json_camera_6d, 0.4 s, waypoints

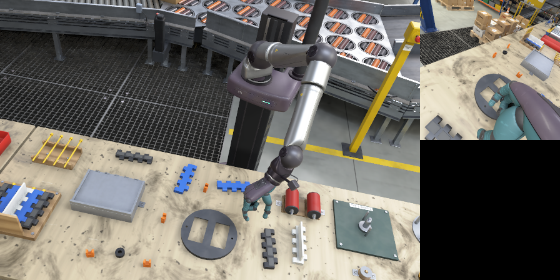R 153 254 1261, 3 88 46, -98 11 -15, 29, tips 15 16 124, 15 77 125, 6 44 75, -10 40 66, -22 39 60. Base. Camera 1163, 11 -72 -68
{"arm": {"position": [0.153, 0.254, 1.261], "rotation": [0.184, 0.451, -0.873, -0.982, 0.115, -0.148], "gripper": 0.029, "thumb": [0.015, 0.016, 0.124], "index": [0.015, 0.077, 0.125], "middle": [0.006, 0.044, 0.075], "ring": [-0.010, 0.040, 0.066], "little": [-0.022, 0.039, 0.060]}, "base": [0.000, 0.000, 0.000]}

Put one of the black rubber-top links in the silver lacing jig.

{"arm": {"position": [0.221, 0.301, 1.263], "rotation": [0.314, 0.377, -0.871, -0.949, 0.130, -0.286], "gripper": 0.030, "thumb": [0.015, 0.016, 0.124], "index": [0.015, 0.077, 0.125], "middle": [0.006, 0.044, 0.075], "ring": [-0.010, 0.040, 0.066], "little": [-0.022, 0.039, 0.059]}, "base": [0.000, 0.000, 0.000]}
